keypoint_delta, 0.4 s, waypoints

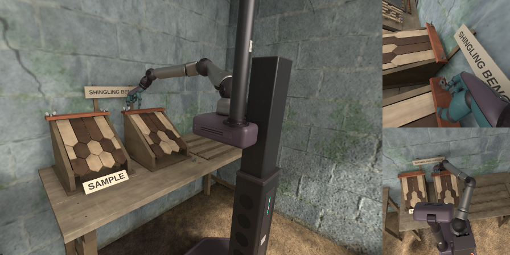R -369 177 1205, -1 100 0, -100 -1 -4, 29, tips 15 16 124, 15 77 125, 6 44 75, -9 40 66, -21 39 59. Base. Camera 1264, 1 25 97, 100 -4 0

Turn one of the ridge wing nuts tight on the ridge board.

R500500464505501501496501500t500500500i500500500m500500499r500500500l501500500 B500500500
